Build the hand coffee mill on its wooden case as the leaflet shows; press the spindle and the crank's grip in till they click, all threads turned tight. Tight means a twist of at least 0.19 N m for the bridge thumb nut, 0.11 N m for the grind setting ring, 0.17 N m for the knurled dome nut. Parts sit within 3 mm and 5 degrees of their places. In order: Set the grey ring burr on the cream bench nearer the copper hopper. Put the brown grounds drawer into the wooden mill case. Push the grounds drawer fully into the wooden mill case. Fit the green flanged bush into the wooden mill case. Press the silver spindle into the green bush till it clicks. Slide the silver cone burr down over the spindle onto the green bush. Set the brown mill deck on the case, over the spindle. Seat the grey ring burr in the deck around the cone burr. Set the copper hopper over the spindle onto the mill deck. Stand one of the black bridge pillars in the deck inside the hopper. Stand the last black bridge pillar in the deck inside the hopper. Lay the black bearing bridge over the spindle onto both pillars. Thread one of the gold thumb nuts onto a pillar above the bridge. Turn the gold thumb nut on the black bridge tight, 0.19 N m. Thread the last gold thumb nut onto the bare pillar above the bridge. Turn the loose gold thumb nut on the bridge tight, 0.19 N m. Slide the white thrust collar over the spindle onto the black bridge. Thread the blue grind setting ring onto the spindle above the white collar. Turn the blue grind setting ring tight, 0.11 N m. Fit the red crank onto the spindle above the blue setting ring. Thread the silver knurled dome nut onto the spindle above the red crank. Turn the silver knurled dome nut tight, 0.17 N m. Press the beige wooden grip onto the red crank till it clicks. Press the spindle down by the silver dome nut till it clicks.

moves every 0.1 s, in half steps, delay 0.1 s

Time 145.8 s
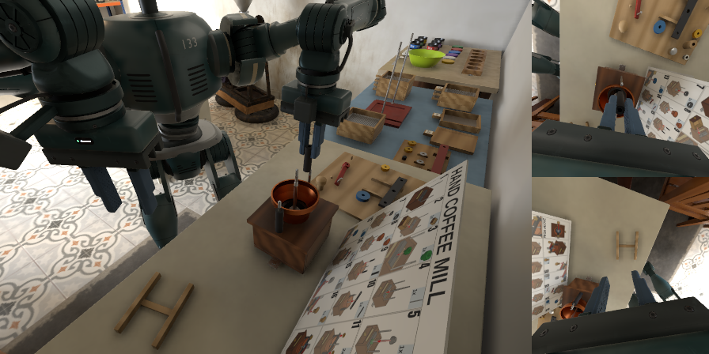C538 R451560313500600500401500511040e379521328 L516569359500600500581500442014e551515426

L500500500
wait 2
L501500502
L504502505
L506502508
L507504510
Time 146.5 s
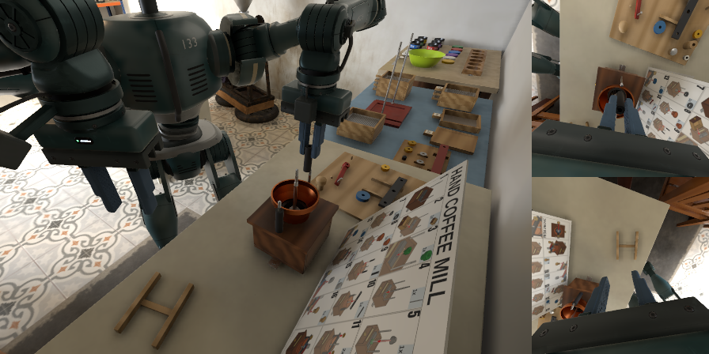C538 R451560313500600500401500511040e379521328 L517570360500600500581500442014e552516427

L507504510
L504504509
L504504509
L506502508
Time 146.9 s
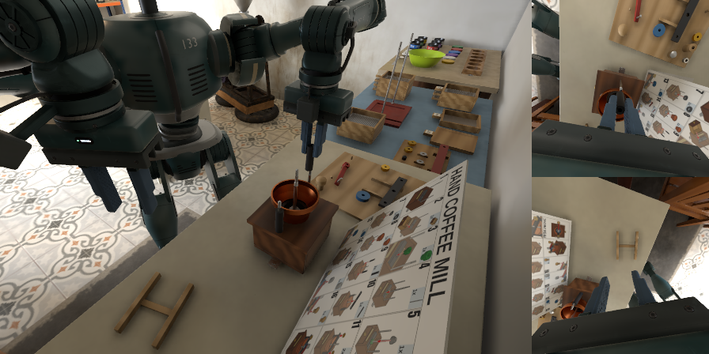C538 R451560313500600500401500511040e379521328 L518571362500600500581500442014e553516429

L505504506
L502508503
L501512502
L500512500
